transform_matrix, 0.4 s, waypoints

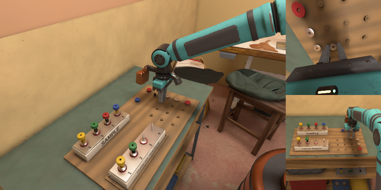R 776 -132 763, 0 0 -100, 28 96 0, 25. Camera 646 530 1279, 27 -76 -59, -95 -30 -4
matrix: -0.960 0.280 0.001 0.776 0.280 0.960 0.000 -0.132 -0.001 0.000 -1.000 0.763; gripper: 0.025

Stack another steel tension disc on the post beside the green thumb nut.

matrix: -0.960 0.280 0.002 0.781 0.280 0.960 -0.001 0.020 -0.002 -0.001 -1.000 0.832; gripper: 0.000
